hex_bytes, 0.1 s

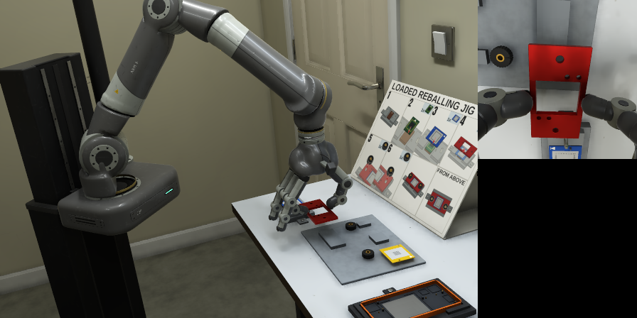R 115 580 1135, 0 100 0, -97 0 -25, 46, tips 0 -36 159, 30 101 173, 0 34 161, -30 101 173. Base. Camera 644, -4 35 93, 99 13 0

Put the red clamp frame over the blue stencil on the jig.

69E8257F3800800800CB7800800800800800800800800800800800800800800800
